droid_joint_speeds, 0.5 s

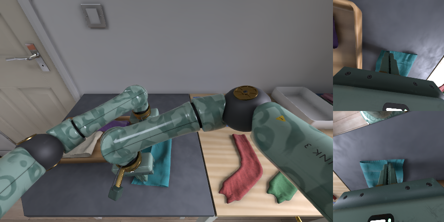R joints 101 -10 -109 89 119 -97 129, 383 79 20, 2 -17 -98, -1 98 -17, 2. L joints 74 18 -64 76 97 -106 -96, 586 69 20, 6 -18 -98, -1 -98 18, 2. Torso joints 239. Base. Head 0 42. Camera 193 0 499, 74 0 -67, 0 -100 0

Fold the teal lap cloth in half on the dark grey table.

[-0.01, -0.02, 0.00, -0.03, 0.01, 0.00, 0.00, 0.91, 0.00, 0.02, 0.01, 0.01, 0.01, 0.00, -0.01, 0.90, 0.000, 0.000, 0.000, 0.000, 0.00, 0.00]
